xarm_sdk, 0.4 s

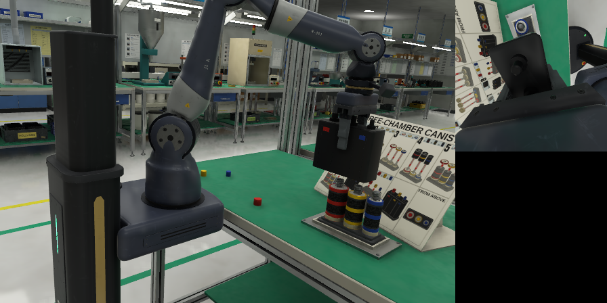R 371 -297 230, 0 0 -100, -100 0 0, 59. Base. Camera -428 -757 413, 64 73 -25, 76 -64 7
arm.set_servo_cartesian([370.9, -297.1, 229.8, 179.8, 0.2, -90.2])
arm.set_gripper_position(455)
base.move(0.0, 0.0, 0.0)

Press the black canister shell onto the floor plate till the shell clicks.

arm.set_servo_cartesian([371.7, -317.4, 228.6, 179.8, 0.3, -90.3])
arm.set_gripper_position(375)
base.move(0.1, -0.1, 0.0)
